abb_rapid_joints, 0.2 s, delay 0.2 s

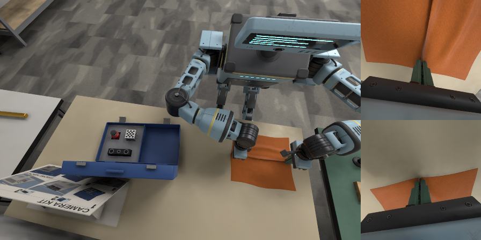R joints 127 23 -92 99 -89 89 -14, 508 -63 14, 1 1 -100, -100 0 -1, 2. L joints 129 41 -94 106 93 -88 -26, 509 183 14, -1 0 -100, -100 1 1, 2. Torso joints 282. Base. Camera 813 -250 823, -48 -11 -87, -17 99 -3
T_ROB_R: MoveAbsJ [126.6,23.0,-91.5,98.6,-88.7,88.5,-14.4], vmax, fine, tool0;
T_ROB_R: g_MoveTo 2.2;
T_ROB_L: MoveAbsJ [128.8,41.2,-94.4,106.3,92.8,-87.6,-25.6], vmax, fine, tool0;
T_ROB_L: g_MoveTo 2.2;
Set_torso [282.2];
Set_base [0.0,0.0,0.0];

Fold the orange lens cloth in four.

T_ROB_R: MoveAbsJ [131.3,21.0,-88.0,92.3,-84.0,94.1,-18.4], vmax, fine, tool0;
T_ROB_R: g_MoveTo 0.2;
T_ROB_L: MoveAbsJ [133.0,39.3,-90.3,100.4,97.7,-93.8,-29.1], vmax, fine, tool0;
T_ROB_L: g_MoveTo 0.3;
Set_base [0.0,-0.2,0.0];
